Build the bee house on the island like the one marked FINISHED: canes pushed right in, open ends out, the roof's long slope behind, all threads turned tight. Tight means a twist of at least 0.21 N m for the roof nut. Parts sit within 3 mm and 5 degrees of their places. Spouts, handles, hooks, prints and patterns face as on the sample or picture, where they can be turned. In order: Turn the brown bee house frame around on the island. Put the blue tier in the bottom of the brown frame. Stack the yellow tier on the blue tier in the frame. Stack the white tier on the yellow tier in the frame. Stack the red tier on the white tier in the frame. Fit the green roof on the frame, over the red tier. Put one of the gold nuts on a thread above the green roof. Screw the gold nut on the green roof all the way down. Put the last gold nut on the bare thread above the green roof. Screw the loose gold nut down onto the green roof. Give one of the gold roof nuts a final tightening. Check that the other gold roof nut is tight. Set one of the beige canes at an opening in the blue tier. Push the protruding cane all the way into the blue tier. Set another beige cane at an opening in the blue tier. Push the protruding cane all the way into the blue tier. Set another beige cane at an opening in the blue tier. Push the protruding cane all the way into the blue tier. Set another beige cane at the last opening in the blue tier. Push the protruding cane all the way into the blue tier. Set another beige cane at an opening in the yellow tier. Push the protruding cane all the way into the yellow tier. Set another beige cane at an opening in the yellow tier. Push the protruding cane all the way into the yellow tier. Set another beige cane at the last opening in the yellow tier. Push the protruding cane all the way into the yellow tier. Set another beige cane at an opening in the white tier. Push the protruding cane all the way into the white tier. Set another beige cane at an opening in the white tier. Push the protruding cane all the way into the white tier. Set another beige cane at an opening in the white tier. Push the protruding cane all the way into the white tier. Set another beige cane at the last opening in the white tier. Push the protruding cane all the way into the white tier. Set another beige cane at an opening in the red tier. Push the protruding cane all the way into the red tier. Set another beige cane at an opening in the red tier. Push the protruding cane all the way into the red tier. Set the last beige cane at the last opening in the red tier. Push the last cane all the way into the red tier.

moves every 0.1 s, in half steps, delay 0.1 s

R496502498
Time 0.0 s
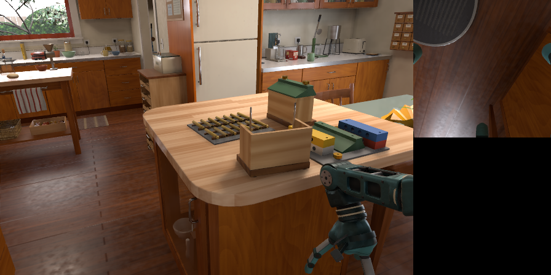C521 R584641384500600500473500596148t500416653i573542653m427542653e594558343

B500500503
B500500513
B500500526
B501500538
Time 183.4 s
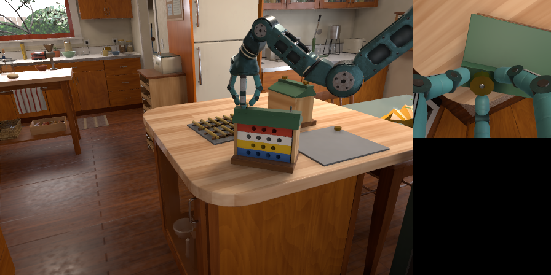C521 R535561491501600500574500432029t500477652i520511653m480511653e599536452

R500500498500510500500t500503499i495497498m505497498
R500500500500532500500t500507497i490494495m510494495
R500500500500572500500t500509496i488493494m512493494
R500500500500600500500m511494495
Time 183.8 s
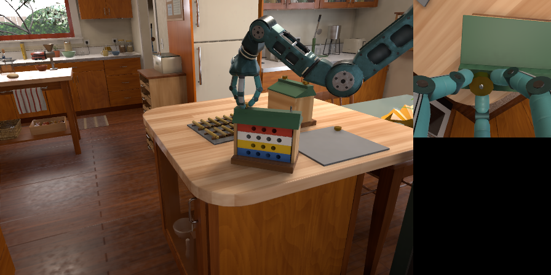C521 R535561490500600500551500414024t500479652i517510652m482510652e596535451

R498500500502610500500t500509496m512493494
R498500500502612500500i489494494
R500498502502610500500
R500498502502586500500
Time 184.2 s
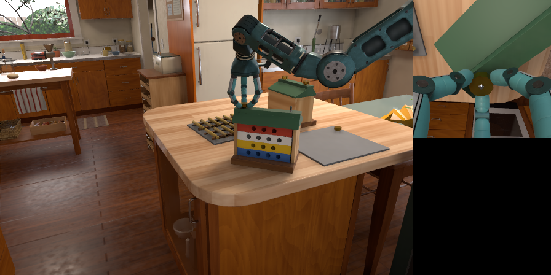C521 R535561490500600500472500404024t500479652i517510652m483510652e588526451

R500498502500542500500t500510496i489493494m512493494
R500498502500510500500i488493494
Rm513492493
Rm513492493
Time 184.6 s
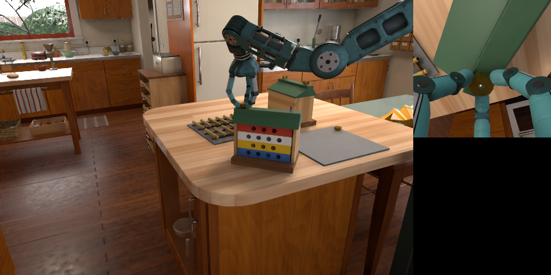C521 R535561490501600501454501411024t500480652i517510652m483510652e585523451

R500498502500496500500t500505498i494496497m507496497
R502496502500488500500t500501500i500500501m500500501
R500496502500462500500t500499500i501500500m499501500
R500498502498424500500t500498500i501501500m499501500
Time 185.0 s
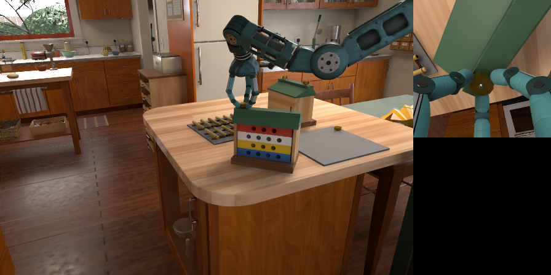C521 R535561490501600501467501406027t500479652i519511653m482511653e587525451

R502500500498398500500t500498500i501500499m498501499
R502500498500390500500t500497499i501501499m497501499
R502500500500390500500i502501499
R500500500500390500500i502501500m498501500
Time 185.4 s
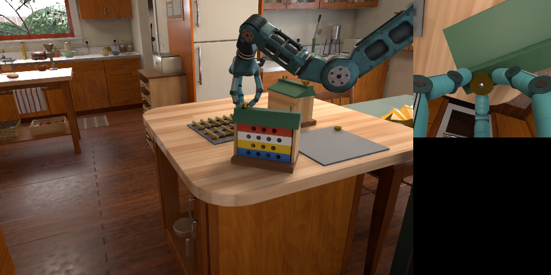C521 R535561490501600500543500410031t500475652i520512652m480512652e595534451

R500500500500414500500t500499500i502501500
R500500502500458502500t500499501i502501501m498501501
hold
hold
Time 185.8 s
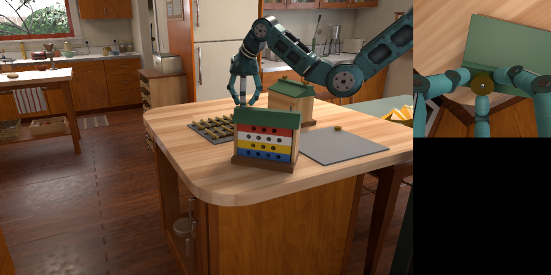C521 R535561491500600501575501434035t500474652i522513652m478513652e599537453

hold
hold
hold
R502502498
hold
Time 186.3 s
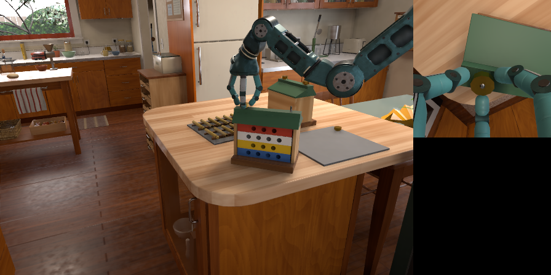C521 R535561490500600501575500433036t500474652i522513652m477513652e599537452

hold
hold
R500500500500504500500t500505500i496498500m504497500
R500502500500508500500
R500502500500508500500t500505500i496497500
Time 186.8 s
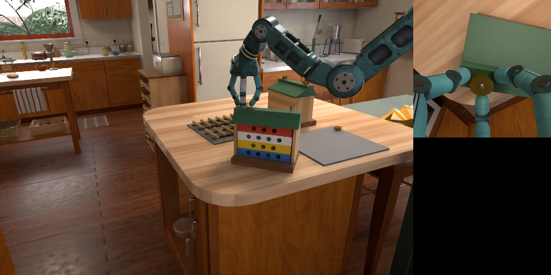C521 R535561490500600501573500431030t500477652i520512653m480512653e599537452

R500500500500516500500t500503499i496497498m504497498
R502500500500552498500t500509496i488493494m512493494
R502500500500588498500t500511495i487492493m514492493
R500500498500606500500t500510495i489494494m512493494
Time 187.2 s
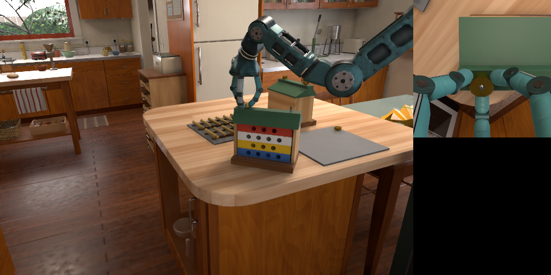C521 R535562490501600500543500410024t500479652i517510651m482510652e596535451

R500498498500610500500t500512495i487493494m515491493
R500498498502612500500t500511495i488493494m514492493
R500498500502604500500t500513494i486492492m517490491
R500498500502566500500t500511495i488493494m515491492
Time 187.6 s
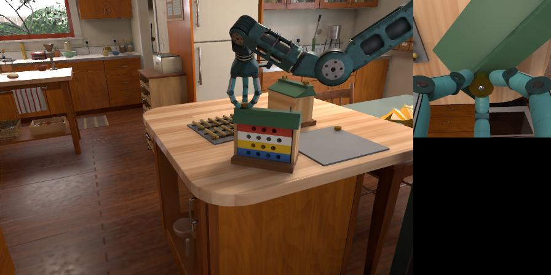C521 R535562490500600500464500407024t500480652i516509651m482510652e587525451

Rt500510496i489494495m513492493
hold
Rt500511495i488493494m515491492
Rt500513494i486492492m516490491
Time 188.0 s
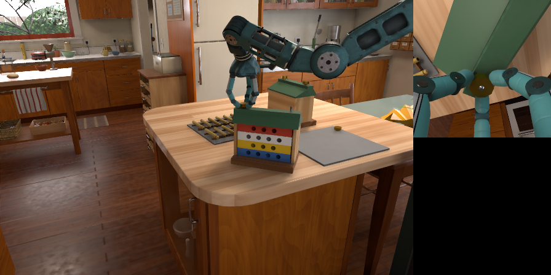C521 R535562490501600501455501411024t500480652i516509651m482510652e586524451

Rt500514494i485491492m518489490
Rm517489491
R498496502t500513494m517489491
Ri486492493m516490491
Rt500510495i489494494m513491493
Rt500511495i488493494m514491493
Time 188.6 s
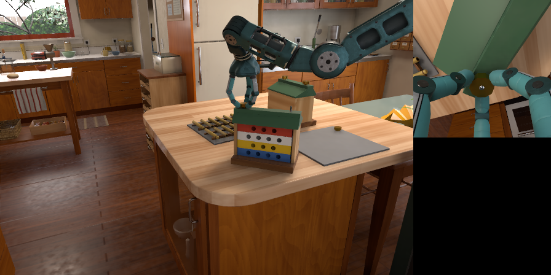C521 R535562490501600500455501411024t500480652i516510651m482510652e586523451

Ri487493493m515490492
R500496502500496500500t500506498i493496497m508495497
R500496502500490500500t500501500i499500500m501500500
R500496500500464502500t500499500i501500500m499500500
R500498500500426502500t500499500i501501500m499501500
R500500500500400500500t500498499i501501499m498501499
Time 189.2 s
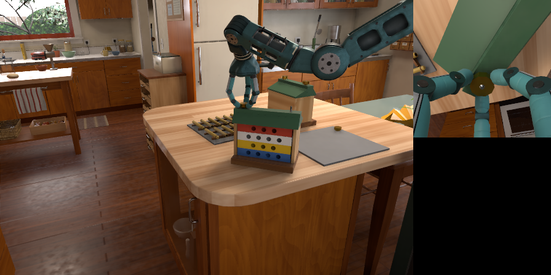C521 R535561490500600500474500404027t500478652i518511652m481511652e589528450

R502500500500394498500t500497499i502501499m498501499
R502500500500394500500
R502500500500392500500t500499500
R500500502500416500500t500499501i502501501m498501501
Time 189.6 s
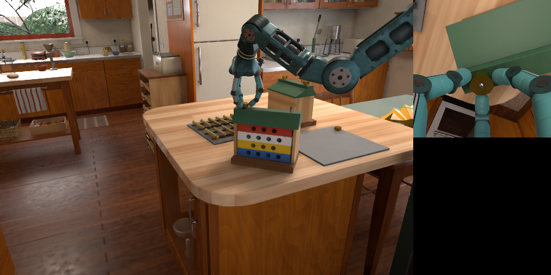C521 R535561490500600500550500414032t500475651i520512651m479512651e597536451

R500500502500460500500t500499501i502501501
R500500500500490500500i502501501
R500500498t500499500
hold
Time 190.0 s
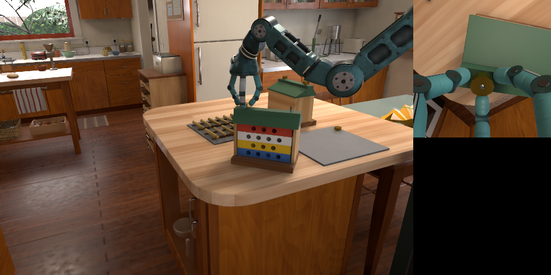C521 R535561491500600501573500431035t500475652i522513652m478513652e598536452

hold
hold
R502502500
hold
